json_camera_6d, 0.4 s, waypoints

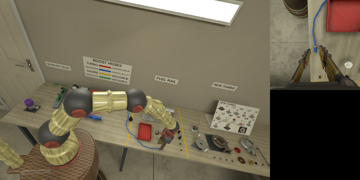R 211 449 1001, -15 75 64, 9 -64 77, 34. Base. Camera 1867, 15 -75 -64
{"arm": {"position": [0.211, 0.449, 1.001], "rotation": [-0.985, -0.172, -0.027, 0.090, -0.636, 0.766], "gripper": 0.034}, "base": [0.000, 0.000, 0.000]}

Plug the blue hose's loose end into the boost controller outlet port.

{"arm": {"position": [0.205, 0.486, 1.032], "rotation": [-0.985, -0.170, -0.026, 0.090, -0.637, 0.765], "gripper": 0.023}, "base": [0.000, 0.000, 0.000]}
